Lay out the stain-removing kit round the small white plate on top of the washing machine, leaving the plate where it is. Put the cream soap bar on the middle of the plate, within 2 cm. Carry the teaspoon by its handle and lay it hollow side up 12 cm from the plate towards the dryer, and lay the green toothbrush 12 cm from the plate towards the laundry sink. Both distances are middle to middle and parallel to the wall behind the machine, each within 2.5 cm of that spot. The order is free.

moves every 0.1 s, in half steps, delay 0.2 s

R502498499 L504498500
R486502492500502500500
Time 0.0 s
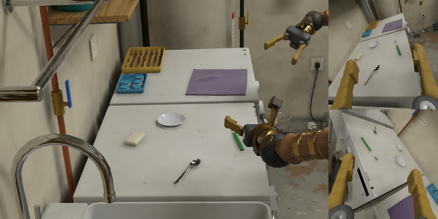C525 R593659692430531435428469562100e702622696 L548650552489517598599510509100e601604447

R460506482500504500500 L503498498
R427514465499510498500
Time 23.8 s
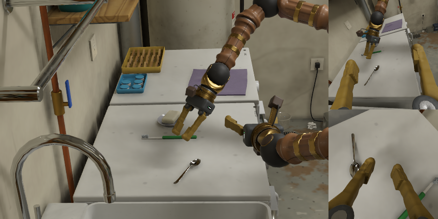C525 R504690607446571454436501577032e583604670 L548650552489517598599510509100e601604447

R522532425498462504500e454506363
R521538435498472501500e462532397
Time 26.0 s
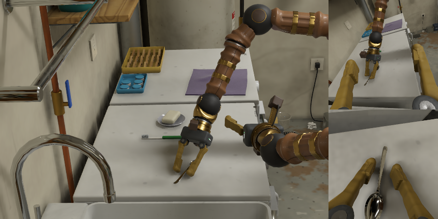C525 R504706585459568439417501556029e573612648 L548650552489517598599510509100e601604447

hold
R510506501500500500471
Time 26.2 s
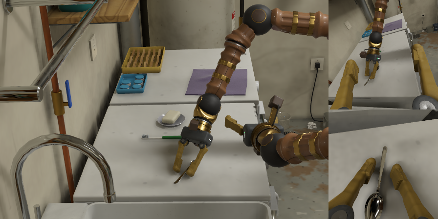C525 R504706585459568439417500556029e573612649 L548650552489517598599510509100e601604447

hold
hold
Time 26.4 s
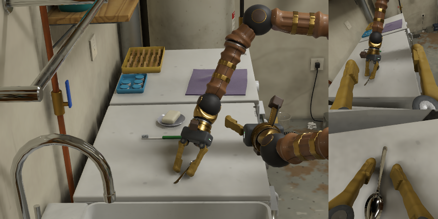C525 R504706585459568439417500556029e573613649 L548650552489517598599510509100e601604447

hold
hold
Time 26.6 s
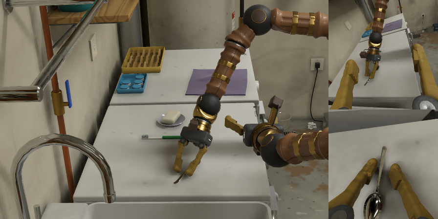C525 R504707586459568439417500556007e573613648 L548650552489517598599510509100e601604447

R510502501500502500500
hold
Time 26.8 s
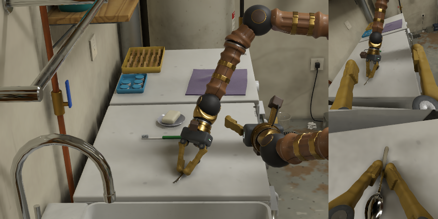C525 R504707585459568439417500556005e573613648 L548650552489517598599510509100e601604447

hold
hold
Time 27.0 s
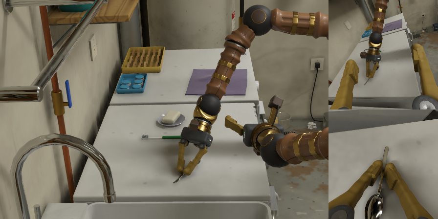C525 R504707585459568439417500556004e573613648 L548650552489517598599510509100e601604447

R509474504
R508444509500502500500
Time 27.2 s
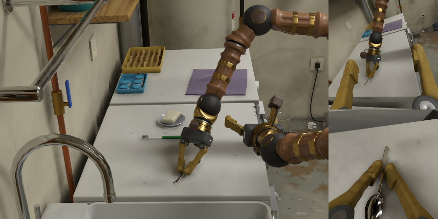C525 R504707585459568439417500556004e573613648 L548650552489517598599510509100e601604447

R503414530500508500500
R503406558500516500500
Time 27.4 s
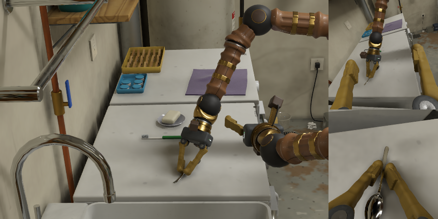C525 R504706585459568439417500556004e573612648 L548650552489517598599510509100e601604447

R500426592500524500500
R498456621500532500500
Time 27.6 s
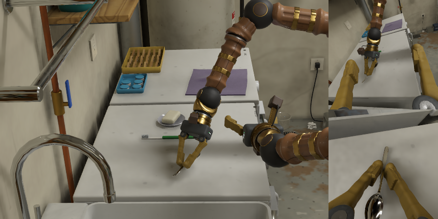C525 R504697588458568440418500558004e576602651 L548650552489517598599510509100e601604447

R496484638499536498500
R498498642499538498500
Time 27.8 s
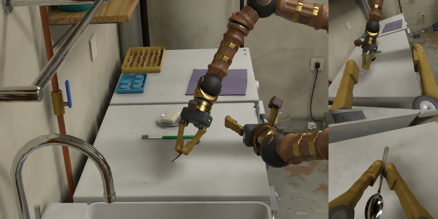C525 R504691593455568442421500562004e578599653 L548650552489517598599510509100e601604447

R500504641499538498500
R501506640500540500500
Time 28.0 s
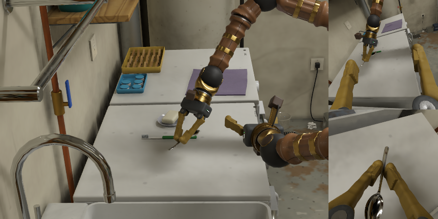C525 R502689605450568447428500569004e581598662 L548650552489517598599510509100e601604447

R503506639500540500500
R503506639500540500500
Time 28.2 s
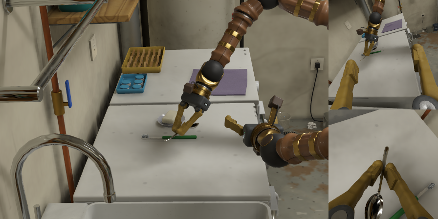C525 R501689620443569454438501578004e587601676 L548650552489517598599510509100e601604447

R502506637500538500500
R501504635502538499500
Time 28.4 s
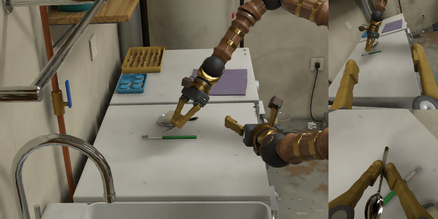C525 R500689629439568460445501584004e590603681 L548650552489517598599510509100e601604447

R500504638502540499500
R500502638500540500500
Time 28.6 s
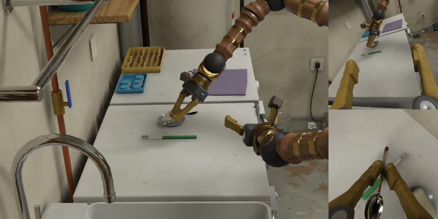C525 R499689642435568466455501589004e594606687 L548650552489517598599510509100e601604447

R502502637500540500500
R502502637500538500500
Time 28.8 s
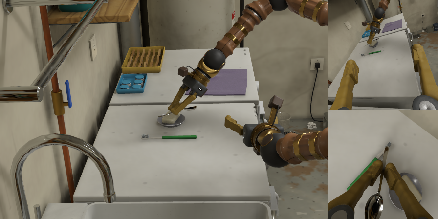C525 R498689654432569474465501594004e598607691 L548650552489517598599510509100e601604447

R502502637501538497500e479496480
R501502635502538499500e473510481
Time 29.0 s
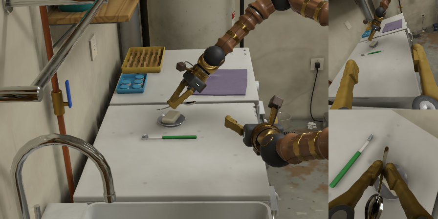C525 R497688666429568482476501597004e601608694 L548650552489517598599510509100e601604447

R501518626502534499500e473534485
R503534611501530502500e474558492
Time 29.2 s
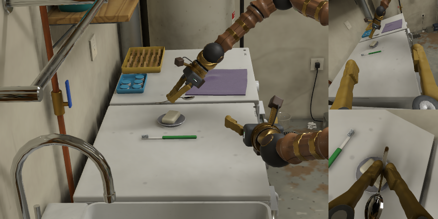C525 R496689682428569491490502599004e602607694 L548650552489517598599510509100e601604447

R507554581501522502500
R508558551
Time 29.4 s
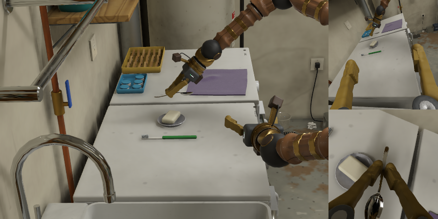C525 R495690693428569499500501600004e601609695 L548650552489517598599510509100e601604447

R511544519
R513522502
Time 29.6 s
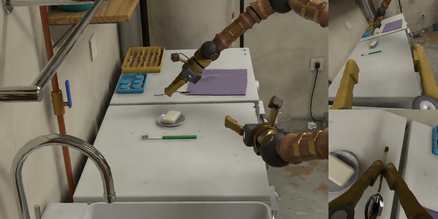C525 R494695701428569503506502600004e600614695 L548650552489517598599510509100e601604447

R514504492
hold
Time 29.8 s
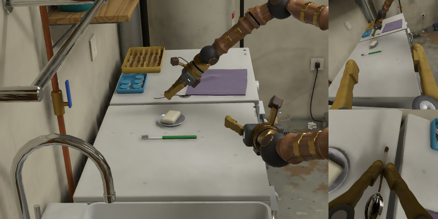C525 R494698703428569504507501600004e600616695 L548650552489517598599510509100e601604447

hold
hold
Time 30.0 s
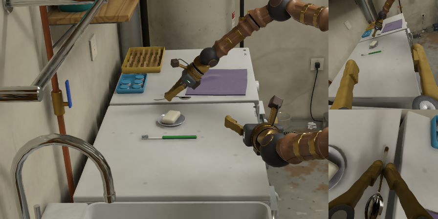C525 R494699704427569504507501600004e600617695 L548650552489517598599510509100e601604447

hold
hold
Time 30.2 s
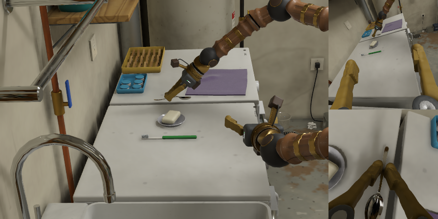C525 R494699704427569504507501600004e600617695 L548650552489517598599510509100e601604447

R513494483
hold
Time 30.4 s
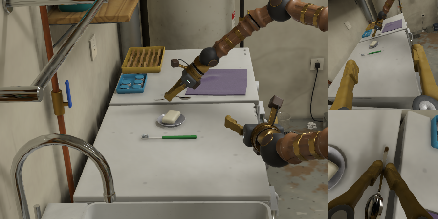C525 R494699704427569504507501600004e600617695 L548650552489517598599510509100e601604447

R513494483
hold
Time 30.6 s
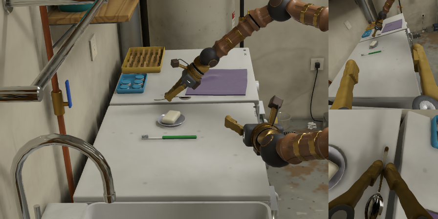C525 R494699704428569504507502600004e600617695 L548650552489517598599510509100e601604447

hold
hold
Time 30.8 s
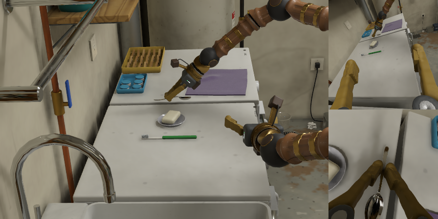C525 R494699703427569504507501600004e600616695 L548650552489517598599510509100e601604447

R517516486
R520532486e467532470
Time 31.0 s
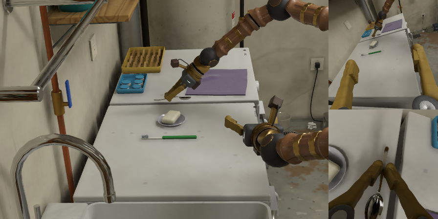C525 R494699703427569504507501600004e600616695 L548650552489517598599510509100e601604447

R520542486502502499500e460530463
R517534486e458526459
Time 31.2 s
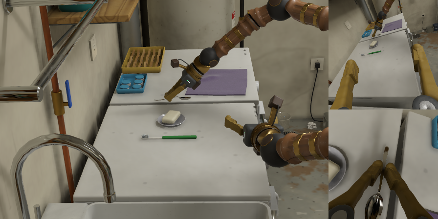C525 R494701703428569504507501600004e599617694 L548650552489517598599510509100e601604447

Re466520469
hold
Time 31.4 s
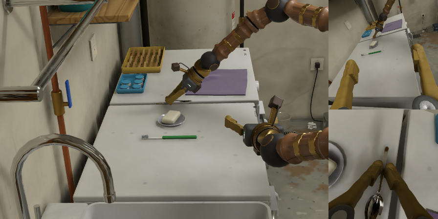C525 R495704703428569504507501600004e597617692 L548650552489517598599510509100e601604447

hold
R519498485
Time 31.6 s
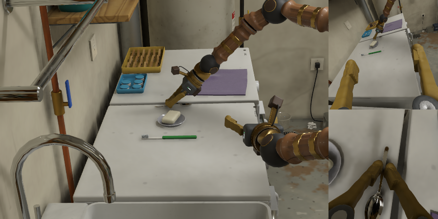C525 R494707703428569505507501600004e594617690 L548650552489517598599510509100e601604447

hold
hold
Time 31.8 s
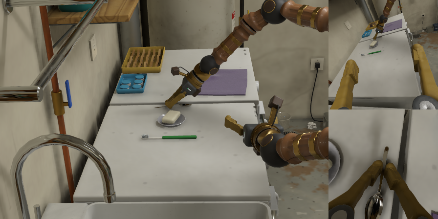C525 R494707703428569505507501600004e594617690 L548650552489517598599510509100e601604447

hold
R520496482501500502522
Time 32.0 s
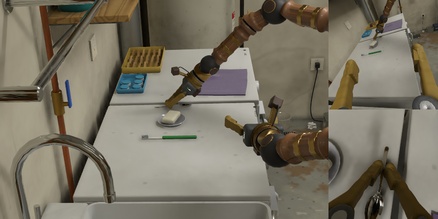C525 R494707703428569505507501600004e594618690 L548650552489517598599510509100e601604447

hold
hold
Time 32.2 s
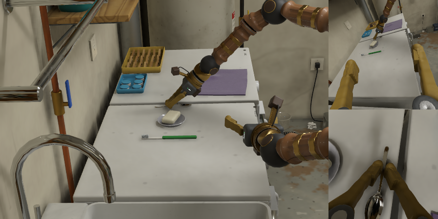C525 R494707704428569505507501600004e594618690 L548650552489517598599510509100e601604447

hold
hold
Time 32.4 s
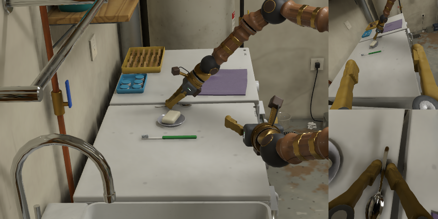C525 R495706703428569505507501600024e594617689 L548650552489517598599510509100e601604447

hold
hold
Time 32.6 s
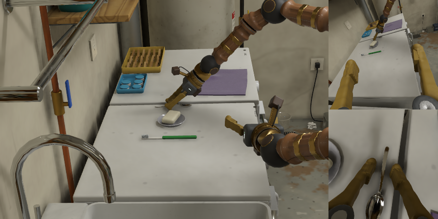C525 R495706703428569505507501600028e594617689 L548650552489517598599510509100e601604447

hold
R521470481501502502540e484486479
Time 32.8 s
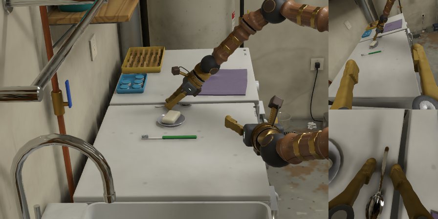C525 R495706703428569505507501600028e594617689 L548650552489517598599510509100e601604447

R528440480501502502540e483448470
R540404477501500502540e492410466
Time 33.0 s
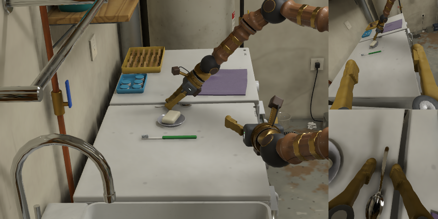C525 R495706703428569505507501600028e594617689 L548650552489517598599510509100e601604447

R557386479503500501535e510398473
R572388482e524396477
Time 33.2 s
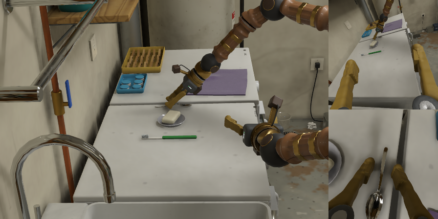C525 R495703704427569505508501600041e593612687 L547650553489517598599510509100e601604447

R584398482e536404482
R581416481500500500500e538426490
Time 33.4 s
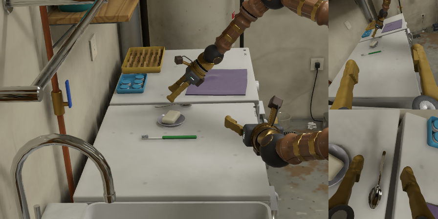C525 R499693703427568506508500600076e594600684 L548650552489517598599510509100e601604447

R571436483
R548462487
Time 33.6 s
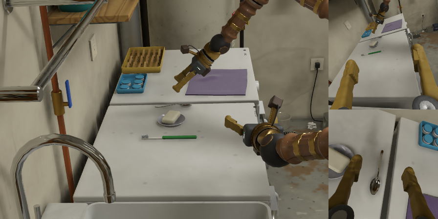C525 R505684703427568507509500600076e597589681 L548650552489517598599510509100e601604447

hold
hold
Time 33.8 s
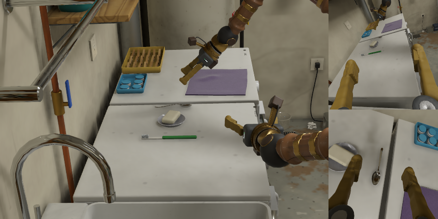C525 R512677702427568507510500600076e603580680 L548650552489517598599510509100e601604447

hold
hold
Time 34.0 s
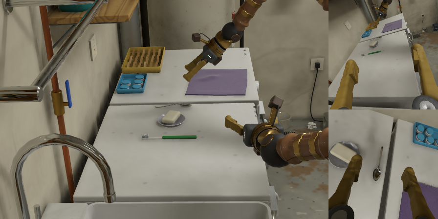C525 R514675702427568507509500600076e604579680 L548650552489517598599510509100e601604447

hold
hold
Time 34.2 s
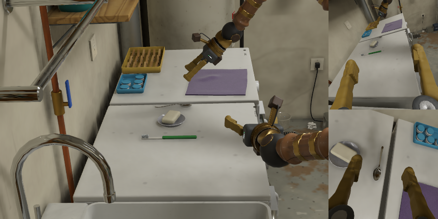C525 R513676702427568507509500600076e604579680 L548650552489517598599510509100e601604447

hold
hold
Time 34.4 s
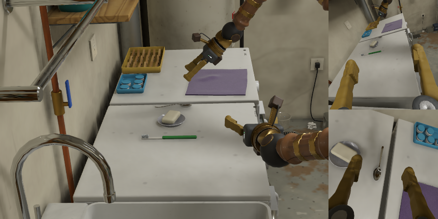C525 R514676701427568507509500600076e604579680 L548650552489517598599510509100e601604447

hold
hold
